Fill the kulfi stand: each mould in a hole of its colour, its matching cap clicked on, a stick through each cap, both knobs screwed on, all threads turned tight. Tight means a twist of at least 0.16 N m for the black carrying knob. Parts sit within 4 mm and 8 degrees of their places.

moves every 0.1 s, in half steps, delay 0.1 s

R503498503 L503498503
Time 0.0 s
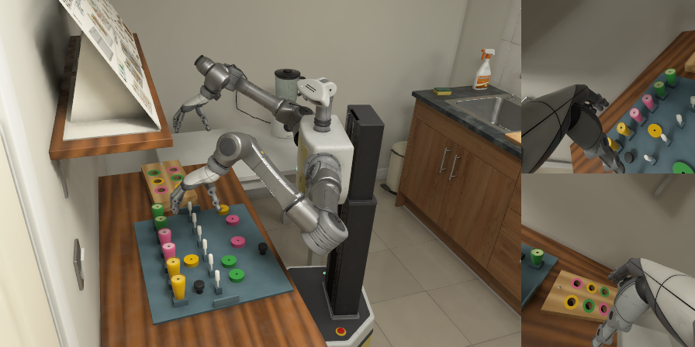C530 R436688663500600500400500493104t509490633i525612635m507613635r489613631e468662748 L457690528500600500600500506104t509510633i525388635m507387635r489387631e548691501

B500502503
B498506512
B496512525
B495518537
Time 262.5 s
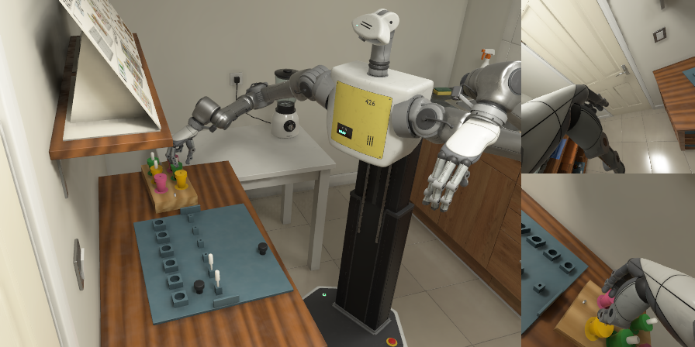C530 R428713637496600502410497457030t515527634i526574636m507574636r489543571e502674720 L596620442500600500573500568104t509510633i525388635m507387635r489387631e683621480

R536500399498478500500
R536502399498478500500
R536502399498478498500
R536502399498478498500
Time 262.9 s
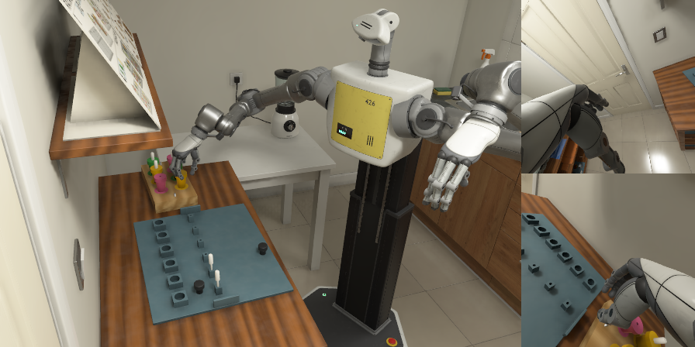C530 R435713615497600501418498443030t515527634i526574636m507574636r489543571e492678709 L596620442500600500573500568104t509510633i525388635m507387635r489387631e683621480

R538504400498476498500
R538506400498476498500
R536508401498478500500
R536508401498478500500
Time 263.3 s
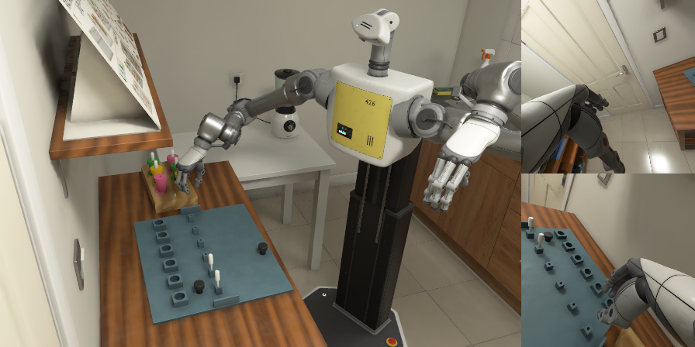C530 R443715592498600501429500430030t515527634i526574636m507574636r489543571e483684694 L596620442500600500573500568104t509510633i525388635m507387635r489387631e683621480

R536510401498478498500
R536512401498480498500
R536512401498480500500
R536514403498478500500
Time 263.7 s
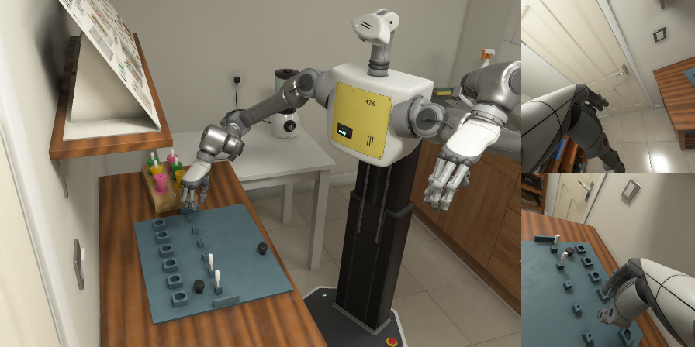C530 R451717570499600501441500419030t515527634i526574636m507574636r489543571e478690675 L596620442500600500573500568104t509510633i525388635m507387635r489387631e683621480

R536516403498478500500
R536518403498478500500
R535522405498480498500
R534528411497480497500
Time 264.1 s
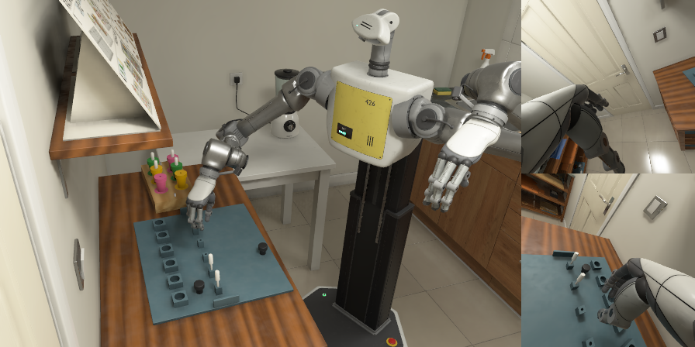C530 R458721549499600501455501411030t515527634i526574636m507574636r489543571e476693656 L596620442500600500573500568104t509510633i525388635m507387635r489387631e683621480

R530532421496482499500
R521532443498488500500
R511526470498494500500
R504518491
